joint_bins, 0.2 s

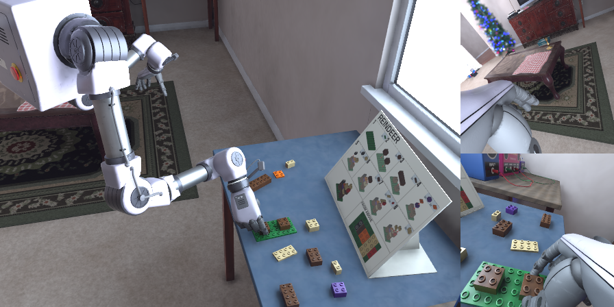R joints -15 17 95 -21 -92 144, 288 -508 764, 30 -22 -93, -67 -75 -3, 16, tips 16 23 124, 22 63 125, 5 45 63, -12 43 56, -28 40 51. L joints 18 -1 96 140 104 -98, 521 271 864, 13 0 -99, 4 -100 0, 96, tips 15 12 123, 26 -105 124, 5 -106 125, -16 -106 122, -40 -102 103. Torso joints 493. Base. Camera -391 -1037 1664, 58 56 -59, 68 -73 -2

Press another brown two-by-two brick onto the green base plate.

128 129 129 129 127 127 2 128 123 130 128 133 130 128 128 128 128 128 128 128 128 128 128 128 128 128 128 128 255 128 128 128 128 128 128 128 128 128 128 128 128 128 128 128 128 128 128 128
